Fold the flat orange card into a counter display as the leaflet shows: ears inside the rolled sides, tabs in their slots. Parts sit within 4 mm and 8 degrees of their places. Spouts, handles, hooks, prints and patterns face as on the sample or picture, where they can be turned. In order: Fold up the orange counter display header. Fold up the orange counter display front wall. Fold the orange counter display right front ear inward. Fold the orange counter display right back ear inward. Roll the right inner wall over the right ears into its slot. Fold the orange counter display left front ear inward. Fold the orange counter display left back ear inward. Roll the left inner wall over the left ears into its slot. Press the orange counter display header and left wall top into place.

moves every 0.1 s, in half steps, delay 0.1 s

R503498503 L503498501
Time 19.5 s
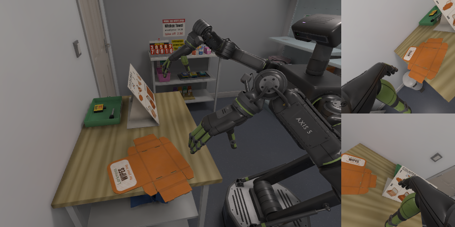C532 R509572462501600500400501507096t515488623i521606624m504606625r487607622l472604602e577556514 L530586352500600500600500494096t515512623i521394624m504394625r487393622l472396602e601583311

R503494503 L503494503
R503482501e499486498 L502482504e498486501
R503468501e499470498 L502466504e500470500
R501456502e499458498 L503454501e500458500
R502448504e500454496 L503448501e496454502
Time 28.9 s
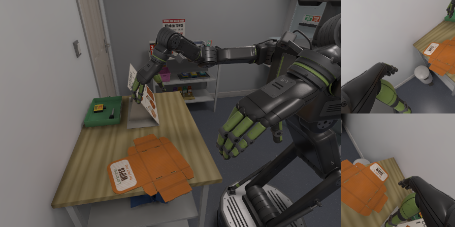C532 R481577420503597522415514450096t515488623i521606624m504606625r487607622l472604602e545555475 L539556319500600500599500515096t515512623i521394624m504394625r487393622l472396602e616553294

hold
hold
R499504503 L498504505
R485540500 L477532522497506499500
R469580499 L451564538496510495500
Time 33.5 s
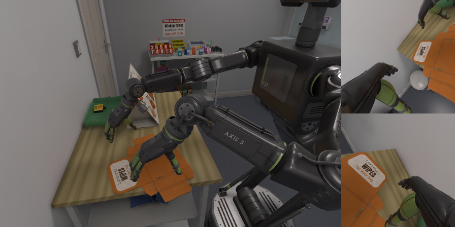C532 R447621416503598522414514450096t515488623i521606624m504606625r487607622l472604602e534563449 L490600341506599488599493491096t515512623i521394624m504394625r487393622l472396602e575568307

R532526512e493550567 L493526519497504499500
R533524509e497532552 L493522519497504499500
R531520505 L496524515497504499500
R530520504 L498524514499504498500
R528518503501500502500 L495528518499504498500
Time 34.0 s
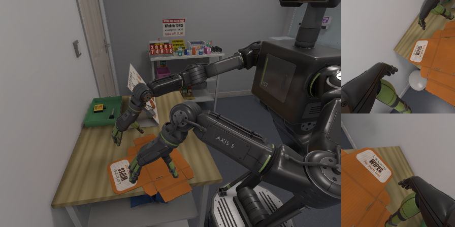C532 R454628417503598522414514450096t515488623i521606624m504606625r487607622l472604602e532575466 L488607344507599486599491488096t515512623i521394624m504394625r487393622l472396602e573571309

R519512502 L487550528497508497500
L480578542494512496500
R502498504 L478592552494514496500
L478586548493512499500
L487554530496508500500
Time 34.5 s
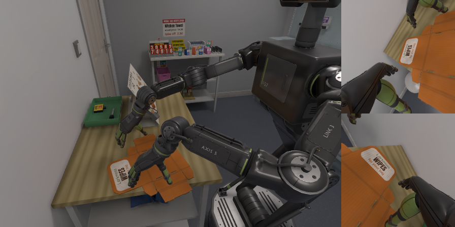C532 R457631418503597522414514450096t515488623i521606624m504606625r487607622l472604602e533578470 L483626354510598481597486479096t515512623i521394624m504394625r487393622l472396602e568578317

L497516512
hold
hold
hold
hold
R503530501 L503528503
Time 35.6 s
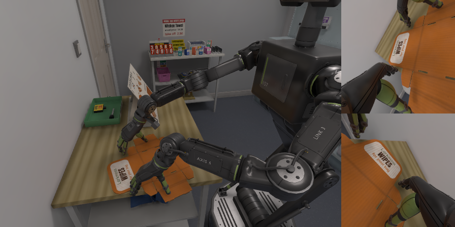C532 R457643418503597522415514450096t515488623i521606624m504606625r487607622l472604602e535582467 L482642356509598480596486477096t515512623i521394624m504394625r487393622l472396602e567585323

L503502501
hold
hold
B499500500
R504506505m501501501 B490500500
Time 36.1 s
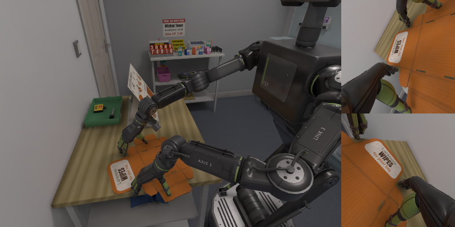C532 R457644417502598521415513449096t515488623i521606624m503606625r487607622l472604602e535583466 L482644357508598480596487477096t515512623i521394624m504394625r487393622l472396602e567586323

B476500500
Li502502501 B465500500
Rm504495502 B463500500
Rm504492502 Li502506502 B471500500
Rm503493502 L498502501
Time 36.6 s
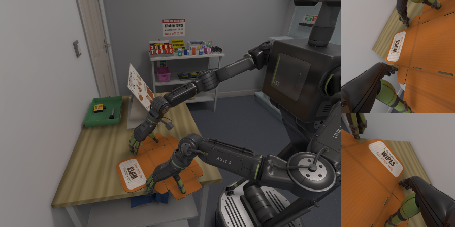C532 R472644420501598521415512450096t515488623i521606624m504610625r487607622l472604602e548583470 L498643359508598480596487477096t515512623i522394624m504394625r487393622l472396602e581586324

Rm501495501 Li499500500
hold
Li499498500
Rm499508500
R509506509501502497500m498511499 Li501497499
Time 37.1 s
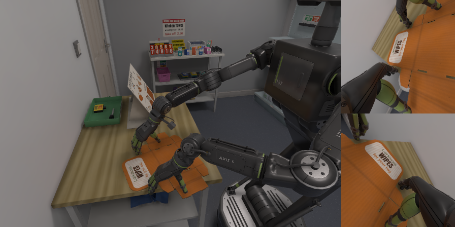C532 R472643419502598521415513449096t515488623i521606624m506596626r487607622l472604602e551582468 L497644359508598481596487476096t515512623i521396625m504394625r487393622l472396602e583586326

Rm498512499 Li501497499
Rm498512499
R503506507m499511499
hold
R502498504500500500500m500508499 L503498503500500500500
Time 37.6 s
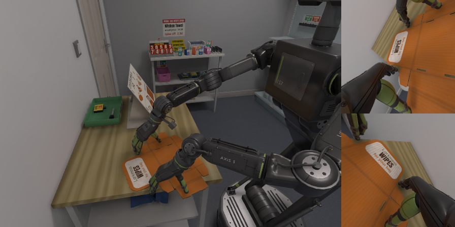C532 R473644420502598521415512449096t515488623i521606624m504606625r487607622l472604602e551583469 L498644359508598480596487477096t515512623i521393624m504394625r487393622l472396602e583586325

R509500509502500499500 L509502509499500498500
R520500519503502497500m500502500 L517504514i501500500
R538500529m500496501 L530504522
R550500536m500493501 L535502523i503503501
R557500538m500492501 L536502525
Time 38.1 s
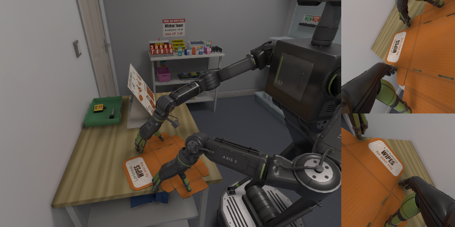C532 R478644423502598521414513450096t515488623i521607624m504613624r487607622l472604602e552585476 L501644362508598480596487477096t515512623i520390622m504394625r487393622l472396602e584587324

R558500535m500493501 L536502525i503505502
R557500533 L537504527i502505502
R557500533i500499501m501496501 L538504531i501505502
R558500535 L540504534i501505502m506500500
R558500535 L537504527
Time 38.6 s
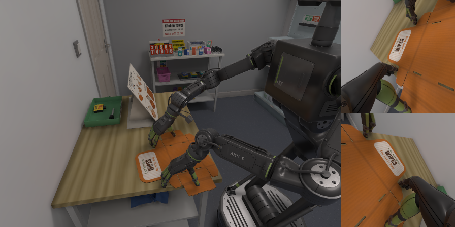C532 R492644431502598522415513450096t515488623i521606624m504606625r487607622l472604602e556591493 L509644367507598480597488478096t515512623i522394624m502392625r487393622l472396602e588589322

R554500530e517504547 L535506523i500503501m504502501
R551500525e515500542 L533506520
R548500524m500499500 L533506518m502503501
R542502520 L530506517m502504501
R532500516m500500501 L525506515i500501500m502505501
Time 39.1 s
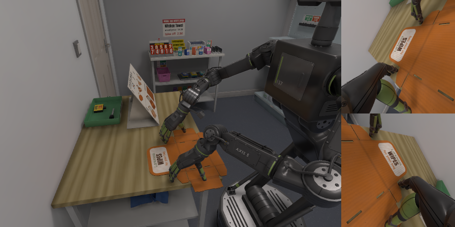C532 R506644438503598522415513450096t515488623i521605625m504605625r487607622l472604602e562593506 L517644372507598480597488477096t515512623i522396625m505391625r487393622l472396602e590591321

R523500511m500500501 L518506511m501505501
R514500507i500502499
R506502504 Li501500500m501505501
Rm501498500 Li500501500m501505502
hold
R503496501m501498500 L507500501i500502501
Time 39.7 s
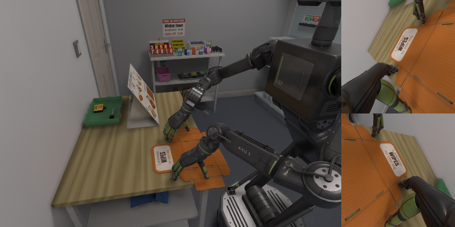C532 R509643440503598522415513450096t515488623i521603625m504607625r487607622l472604602e564593510 L519644374507598480597488477096t515512623i521396624m505393625r487393622l472396602e590591321

R503480501i501504499 L507480501i500499500m501505501
R493464494498502501500m500498500 L511464510500504496500i500498500m500505501
R464466466494508505500i500503499m499500500 L529466544508518498500m499499499e497490497
R437476439487516510500m499501500 L547482578514530502500m499497499e502500499
R425482429485520511500 L555492591517534503500
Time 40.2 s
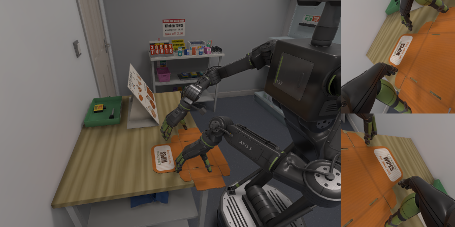C532 R504638435502598518412510453096t515488623i521606624m504605625r487607622l472604602e562592507 L523638381507598483594488468096t515512623i521394624m505397626r487393622l472396602e590590320

R423486428485520511500m500501500 L556492593520536504500
R423486428484520514500 L556492593520538504500
R423486428484520514500 L554494588517534503500m500499500
R423486430484520514500 L537494560512522501500
R429486432484518514500 L520496533507512501500
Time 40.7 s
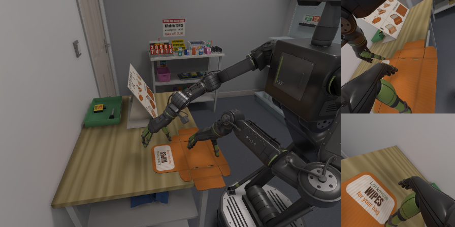C532 R482635415494600505405496470096t515488623i521606624m504606626r487607622l472604602e555591484 L537637405500600498579498438096t515512623i521394624m504394625r487393622l472396602e590594323

R441488444488514512500 L508498512
R457490458492512510500 L504498505502502499500
R477494480
hold
hold
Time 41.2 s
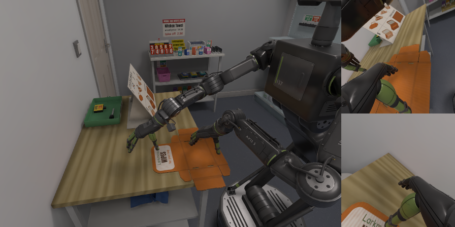C532 R470633403487599498403487481096t515488623i521606624m504606626r487607622l472604602e553586465 L539637408500600500576500435096t515512623i521394624m504394625r487393622l472396602e590595324

hold
hold
Lt500504499i500495498m500498499
Lt498511495i500486493m500491495r500495497l500498499
Lt501519489i500483490m500483489r500487492l499491494
Lt501519486i500479485m500482487r500483489l499487490
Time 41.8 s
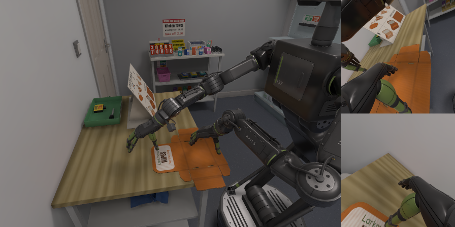C532 R470633403486599498403486481096t515488623i521606624m504606626r487607622l472604602e553586465 L538637408500600500576500436096t515516622i521389622m504391624r487392621l472395602e590595324

Lt502514488i500489490r500483487l498482483
Lt499507493i500493492m500491492l498487487
Lt497503497r500493494
Lt499501498i500499498l499497497
Rt514506501m500491500r500493500l497506496 Lt500500499
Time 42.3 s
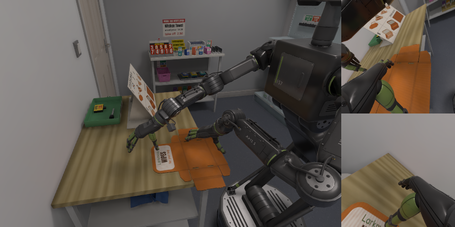C532 R470633403486599498403486481096t515488623i521606624m504606626r487607622l472604602e553586465 L538637408500600500576500436096t515536607i521371607m504371609r487371606l469376585e590595324

Rt522517501i501494502m500481501r500484503l496505496 Lr500499499l500499499
Rt521529502i501481505m500481501r498481503l495505497
Rt514541499i503481504m499485501r496481501l496505496
Rt508543493i502481503m500482497r498481500
Rt504544485i501481500m500482496r500482498l498505496
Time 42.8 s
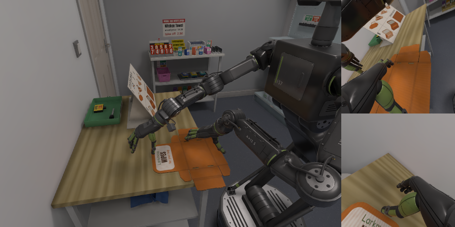C532 R470633404486599498403486481057t538515625i522589629m504586627r485587624l467609599e553586465 L538637408500600500576500436096t515536606i521371607m504370608r487369604l469375583e590595324

Rt501541478i499481499m501482495r502482497l498505496
Rt497536474i499484499m501484494r502483495l498505496
Rt495527474m501484493r502483494l498505496
Rm501485492r502484493l498505495
Ri500499500m500486491r502485492l498505495
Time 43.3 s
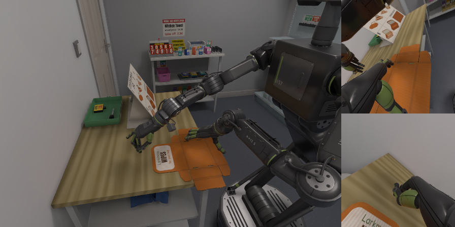C532 R470633404486599498403486481000t540577596i522561628m505559619r487559619l465615595e553586465 L538637408500600500576500436096t515536606i521371607m504370608r487369604l469375583e590595324

Rm500487491r502486491l499505495
Rt501502496m501489492r502488491l499504495
Rt509501494m501492495r501492492l498504495 L503502501t500496505i500505505m500505505r500505505l502504505
Rt511502492r501495493l498504495 L503522501
L503540501i500504504r500505504
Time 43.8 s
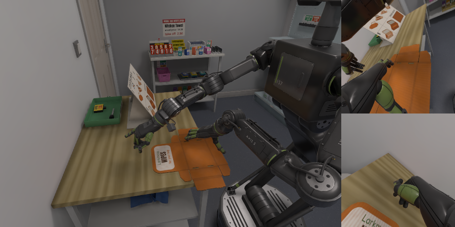C532 R470633403486599498403486481000t541584585i522560628m505540606r490538606l463620589e553586465 L538637408500600500576500436096t515536607i521371608m504370609r487370605l470376584e590595324

Rt505502496r500499498l499504495 L503544503i500501500m500501500
Rt502501498 L502538504499498503500t500495503i500503502m500502501r500501501l500501501
L502532504t500499501i500501501m500501501
L503524503500500500500t500497501i500502501m500501501
L503518501t501491505i500505503m500504502
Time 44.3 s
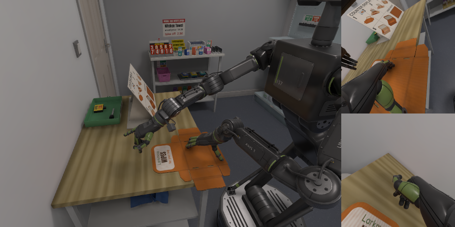C532 R470633403486599498403486481000t550586578i522560628m506538605r490536602l461625583e553586465 L538648408500600500577500436096t515530612i521377612m504375613r487375610l471380589e593600326

L503520501t501494504i500503502m500503502
R501498502 Lt501492505i500504502
L503518501t500491505m500504503
Lt500492504
Lt500493504i500502501m500503503
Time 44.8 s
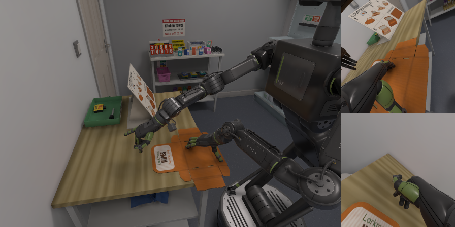C532 R470633403486599498403486481000t550586577i522560628m506538605r490536602l461625583e553586465 L538648409498600501577503436096t515530612i521379614m504376612r487375610l471380589e594600326

R499504503 L504516500497500497500t500494503i500501501
R497526503 L504512500495500504500
R497548503497500499500 L504508500496500511500e505504497
R499550503 L504504500496500515500
R501538502 L506500499497500517500t501495504m500502501
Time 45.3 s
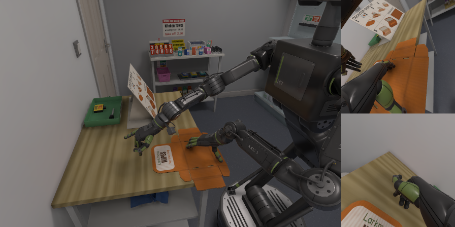C532 R469639404487599497403486481000t550586578i522560628m506538605r490536602l461625583e554588463 L538648409492600500577506436096t514530612i521379614m504376614r487375610l471380589e595601325

R503520501 L507498501498500521500t501495503m500501500
R503508501 L505498502500500520500t501496503
R503514501e499494494 L503500501t500497502i500499500
R506522504e498494496 L503502501500500504500i500499499m501500500
R520518506i500503500e499506518 Lt501498501i500499499
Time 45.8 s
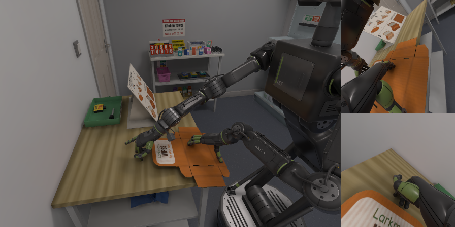C532 R469645403486599497403486481000t550586577i522560628m506538605r490536602l461625583e555589461 L539647409478598499575516436096t514530612i521379614m504377614r487375610l471380589e599604324

R537518509i500504500e502520537 Li500499499
R546516509 Lt501499501
R544516510 L500502500
R531514510 Lt501497502m499500500
hold
